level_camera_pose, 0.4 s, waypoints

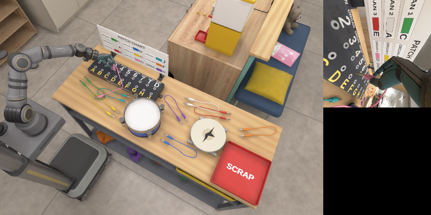R -307 1112 851, 54 67 -51, 69 0 73, 1, tips 14 31 104, 13 49 105, 6 38 53. Base. Camera 1259, 0 89 45, 100 0 0
R423778463554567449569500573001t500500500i500500500m500500500 B500500500

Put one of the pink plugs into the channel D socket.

R423786463557560444570500572000t503523489i505477488
